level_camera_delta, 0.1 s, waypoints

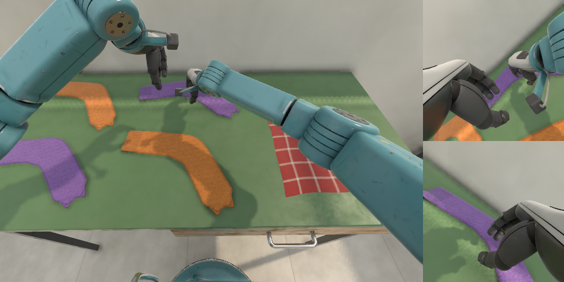R -72 441 516, -26 95 17, -17 -22 96, 34, tips 15 23 124, 21 72 125, 4 71 125. L -131 295 408, 0 100 0, 0 0 -100, 34, tips 15 -22 124, 21 -71 125, 4 -71 125. Base. Head 0 54. Camera 1287, 0 81 58, 100 0 0

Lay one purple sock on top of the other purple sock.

R550505483475557488499t500500500i500500500m500501500 L500500500500500500499t500499500i500500500m500500500 B501500500 E498500
